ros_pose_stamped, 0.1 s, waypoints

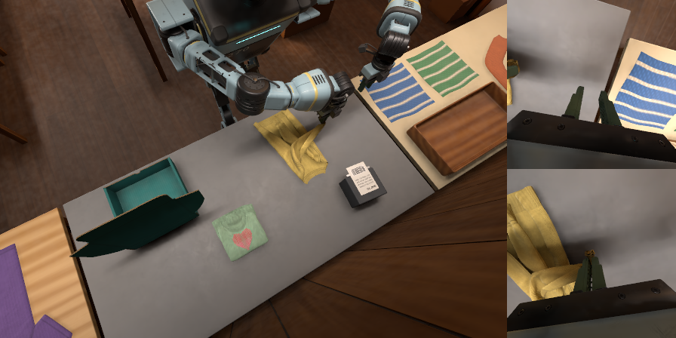R 462 151 71, -1 1 -100, -2 100 1, 4. L 445 342 140, 0 0 -100, -1 100 0, 29. Base. Camera 783 -379 956, -28 18 -94, 49 87 2
right_pose: {position: {x: 0.4620, y: 0.1512, z: 0.0712}, orientation: {x: 0.008, y: -1.000, z: -0.006, w: 0.004}}
right_gripper: {position: 0.0041}
left_pose: {position: {x: 0.4448, y: 0.3424, z: 0.1397}, orientation: {x: -0.005, y: 1.000, z: -0.002, w: 0.001}}
left_gripper: {position: 0.0289}
base: {forward: 0.0000, left: 0.0000, turn_left: 0.000}

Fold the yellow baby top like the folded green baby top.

right_pose: {position: {x: 0.4460, y: 0.1317, z: 0.0789}, orientation: {x: 0.008, y: -1.000, z: -0.006, w: 0.008}}
right_gripper: {position: 0.0062}
left_pose: {position: {x: 0.4448, y: 0.3424, z: 0.1397}, orientation: {x: -0.001, y: 1.000, z: -0.001, w: 0.001}}
base: {forward: 0.0001, left: -0.0008, turn_left: 0.001}
